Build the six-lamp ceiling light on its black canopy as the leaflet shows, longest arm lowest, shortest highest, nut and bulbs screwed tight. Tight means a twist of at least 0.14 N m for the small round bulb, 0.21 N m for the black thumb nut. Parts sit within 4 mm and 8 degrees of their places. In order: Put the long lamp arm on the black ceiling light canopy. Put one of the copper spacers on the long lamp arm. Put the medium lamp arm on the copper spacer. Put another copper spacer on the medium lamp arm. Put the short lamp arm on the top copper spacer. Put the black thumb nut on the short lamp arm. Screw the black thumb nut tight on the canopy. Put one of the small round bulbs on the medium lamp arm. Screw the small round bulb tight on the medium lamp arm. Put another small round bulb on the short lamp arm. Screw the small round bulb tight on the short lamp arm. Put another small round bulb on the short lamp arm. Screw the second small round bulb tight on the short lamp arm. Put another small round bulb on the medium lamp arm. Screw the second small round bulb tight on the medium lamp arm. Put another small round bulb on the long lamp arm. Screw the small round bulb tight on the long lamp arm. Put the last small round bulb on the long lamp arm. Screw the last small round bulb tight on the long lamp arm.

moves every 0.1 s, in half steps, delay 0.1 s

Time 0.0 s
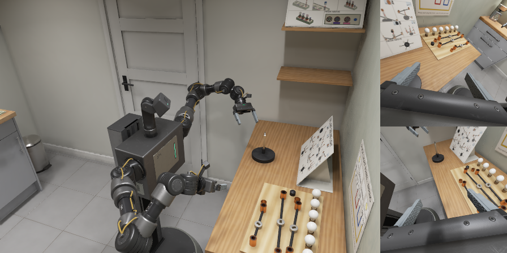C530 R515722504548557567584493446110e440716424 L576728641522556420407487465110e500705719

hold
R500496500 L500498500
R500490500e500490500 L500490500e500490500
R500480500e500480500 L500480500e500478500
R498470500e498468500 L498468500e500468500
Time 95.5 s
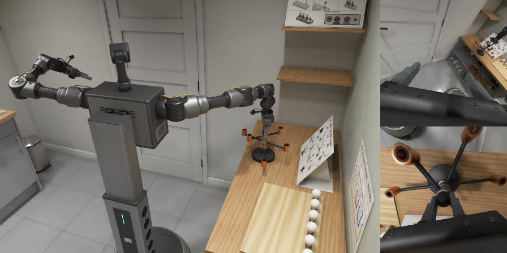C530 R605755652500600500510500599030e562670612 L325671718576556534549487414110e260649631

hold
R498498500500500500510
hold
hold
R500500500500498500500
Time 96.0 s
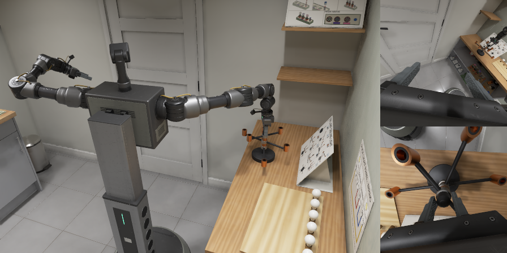C530 R605755652500600500511500599040e562670612 L325671718576556534549487414110e260649631

R502500500500496500500
R500502500502476500500
R498500502502450500500
R498500500500424500500
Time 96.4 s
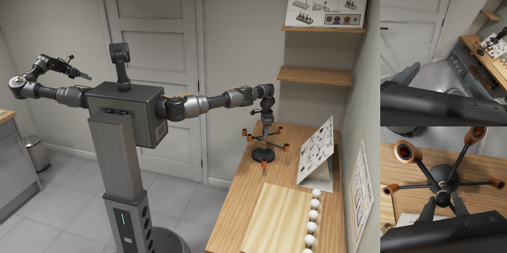C530 R605755652500600501498499600040e562670612 L325671718576556534549487414110e260649631

R498500500500404500500
R498500500500396500500
R498498500500396500500
R500500500500396498500e503480493
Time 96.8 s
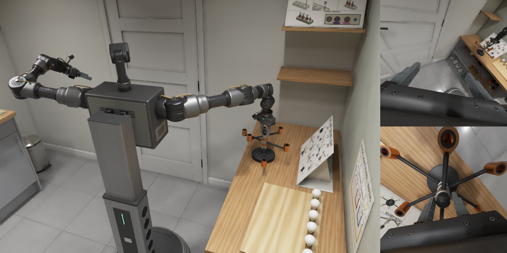C530 R605755652500600500435499576040e562668611 L325671718576556534549487414110e260649631

R500500500500396498500
R498500498500394500500
R498500500500394500500
R500500500500396500500e502498502
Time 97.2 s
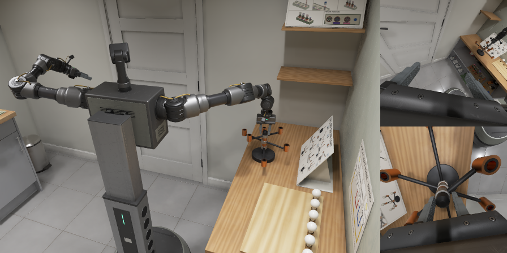C530 R604755652500600500400500509040e563665611 L325671718576556534549487414110e260649631

R500500500500396500500
R500500500500396498500e502502498
R500498500500396498500
R500500498500418500500e500502502
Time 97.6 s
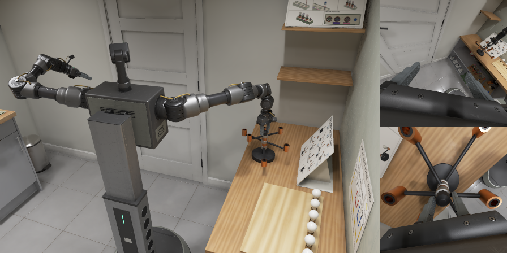C530 R604754652500600501422500437040e563664611 L325671718576556534549487414110e260649631

R500500500500444500480
R500500500500470500500
hold
hold
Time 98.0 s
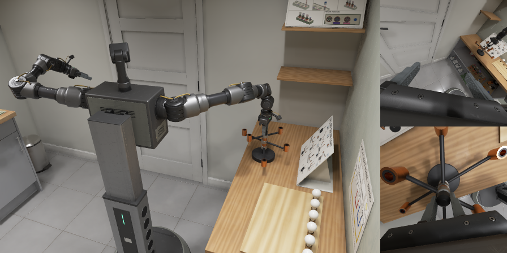C530 R605755652500600500450500414030e562664611 L325671718576556534549487414110e260649631

hold
hold
R500500498500530500500
R500500498500562500500
R500500498500588500500
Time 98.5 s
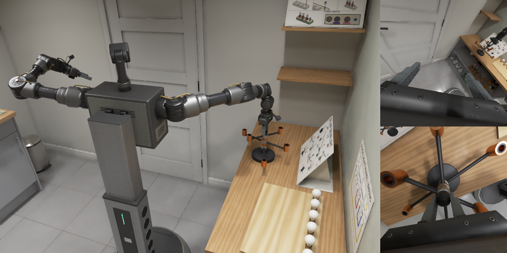C530 R605755652500600500438500422030e563664611 L325671718576556534549487414110e260649631

R501500496500602500500
R501500496500610500500
R501502494498614502500
R499502494500612502500e499510504
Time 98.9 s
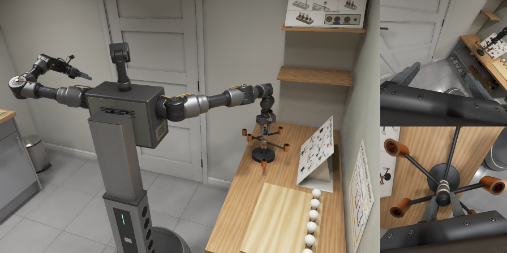C530 R605755652500600500401500484030e562668611 L325671718576556534549487414110e260649631

R499502494500612500500
R499502494500610502500e500498498
R499502494500608502500
R497502495500596502500e502498500
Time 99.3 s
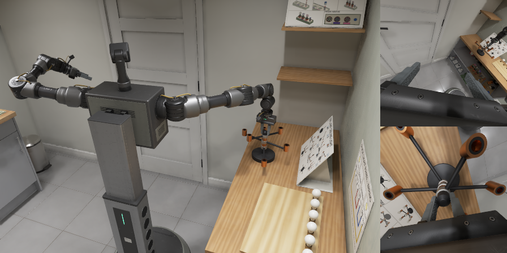C530 R605755652500600500420500560030e562669612 L325671718576556534549487414110e260649631

R497502495500584502500
R497502495500566502500e500500500
R495502495500552502500
R495500495500542502500
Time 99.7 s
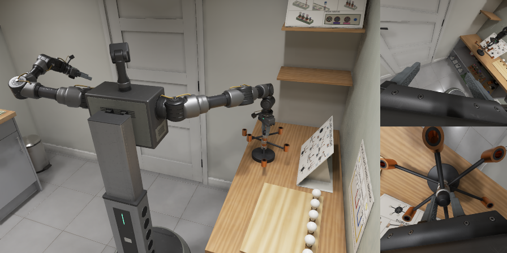C530 R606755652500600500464500593030e562669612 L325671718576556534549487414110e260649631

R495500495500532502500
R496500497500518502500
hold
hold
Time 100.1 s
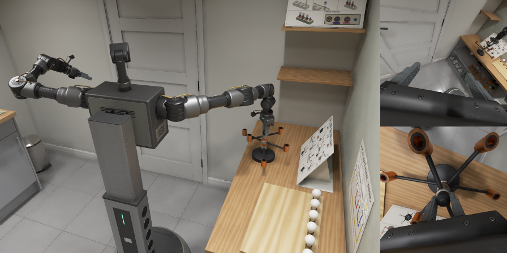C530 R605755652500600500482500598030e562669612 L325671718576556534549487414110e260649631

hold
R500498500500500500500
hold
hold
hold
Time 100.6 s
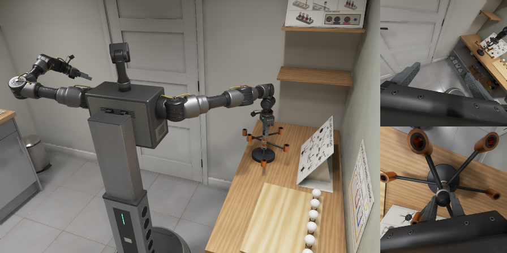C530 R605755652500600500482500598030e562669612 L325671718576556534549487414110e260649631

R500498500500500500519
hold
hold
R498500500
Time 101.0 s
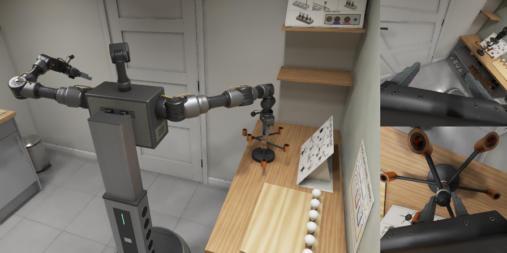C530 R606754652500600500482500598045e562669612 L325671718576556534549487414110e260649631

hold
R498490498
R498476498
R497458495500492498500e513466476
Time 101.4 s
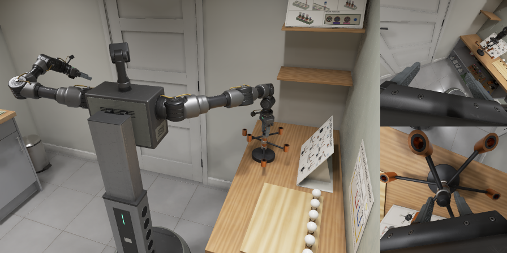C530 R605754652500600500482500598049e562669612 L325671718576556534549487414110e260649631

R496444491501478494500
R495458481503450486500
R495484473502422478500
R494504468499408471500
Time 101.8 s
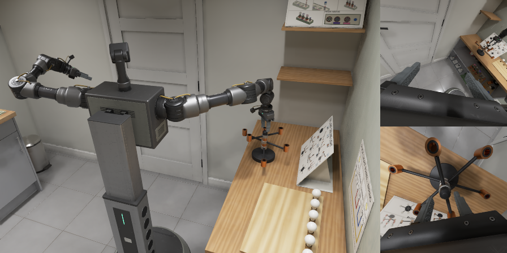C530 R605745650505600502464500593049e566662602 L325671718576556534549487414110e260649631

R494508468498404467500
R493506470492408466500
R492506468486408465500
R491504470482408466500
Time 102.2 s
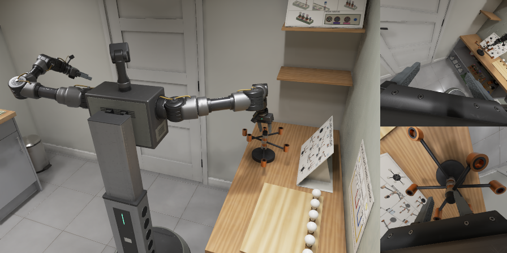C530 R603746643525597509415517550049e569661581 L325671718576556534549487414110e260649631

R490504468478410467500e499502441
R490506466471410468500
R490508466465412471500
R489508463460412472500
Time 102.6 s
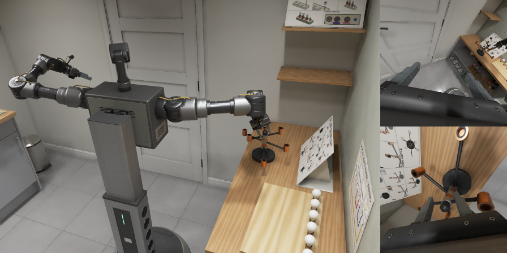C530 R601746636540590516411542484049e569662568 L325671718576556534549487414110e260649631

R488506465458414474500
R489506463456414473500
R488506465454414473500
R488506465453416471500
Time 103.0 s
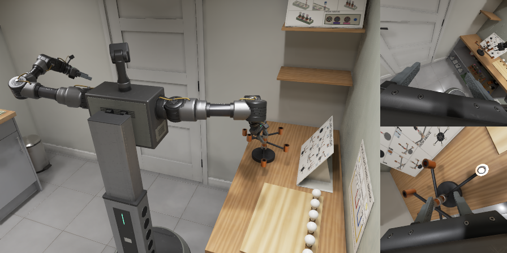C530 R599748628547587517451542424049e568665560 L325671718576556534549487414110e260649631

R490508466453416469500
R490518468453422469500
R491530472457432469500
R494542480472454478500
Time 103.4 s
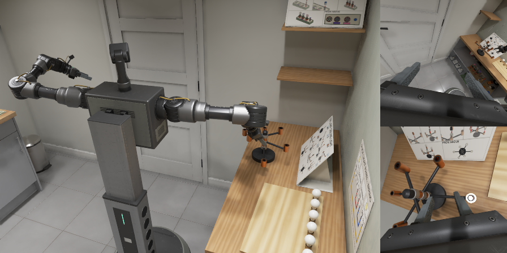C530 R597750621555581519512515402049e566667552 L325671718576556534549487414110e260649631

R498548489488480490500
R501536496
R500520500
hold
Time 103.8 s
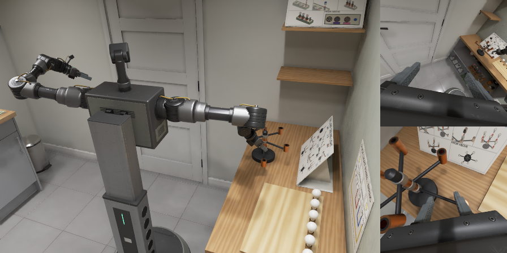C530 R596759619560578520533499405049e566669551 L325671718576556534549487414110e260649631

hold
hold
hold
hold
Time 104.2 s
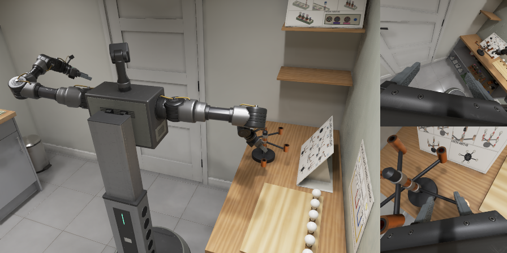C530 R596760619560578520533500405049e566669551 L325671718576556534549487414110e260649631

B500500497
B500500490
B500500482
B500500474
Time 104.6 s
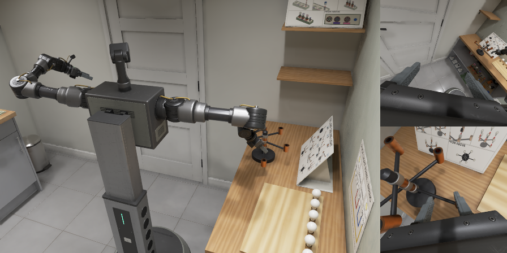C530 R597759615560578519531500405049e566669550 L327671720576556533547487413110e260649633

R500502498 L504500501 B500500466
B500500458
R501500496 B500500452
B500500447
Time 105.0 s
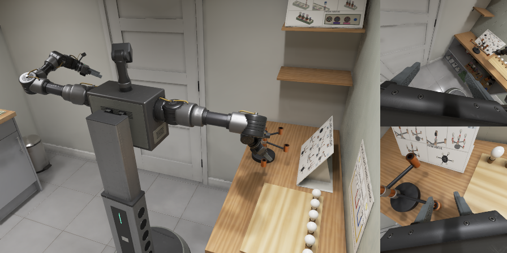C530 R599760594562578512520500402049e562669534 L343671728580556524537487408110e266649648

B500500440
B500500433
L502500500 B500500429
R500502498 B500500427
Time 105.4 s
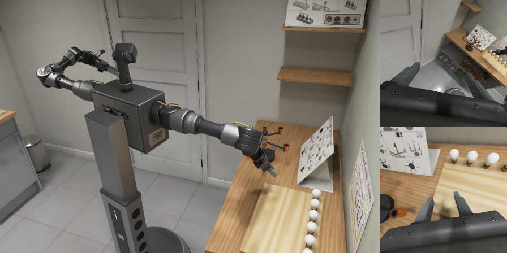C530 R598759557563578500501500400049e550669506 L372671737583556509519487403110e280649672

B500500424
B500500420
L500498498 B500500418
B500500418
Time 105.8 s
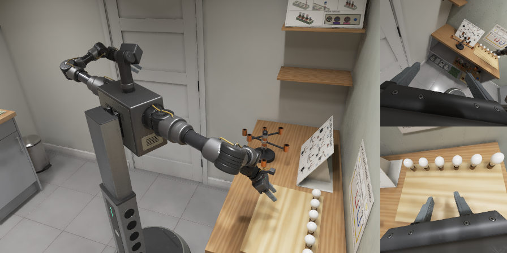C530 R587760513561578486478500403049e529669475 L410671741582556489496487401110e305649699

B500500416
B500500419
B500500418
B500500422
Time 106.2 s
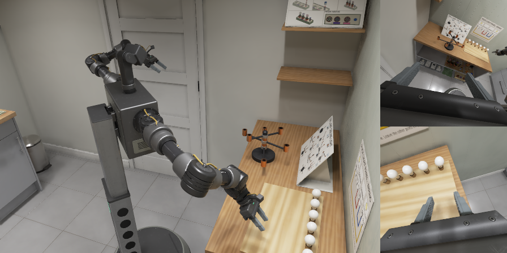C530 R564760470556578471454500411049e499669448 L450671735577556469471487405110e338649721

B500500425
B500500429
B500500434
B500500439
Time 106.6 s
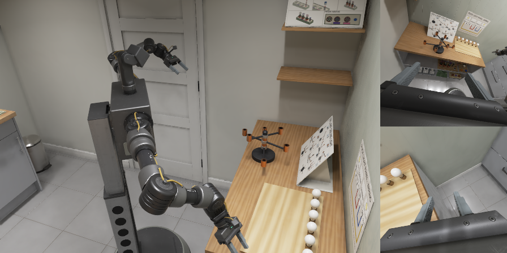C530 R535760438548578459435500424049e466669431 L483671722568556452451487414110e371649733

L498500502 B500500444
B500500451
R502498500 B500500458
L500500502 B500500466
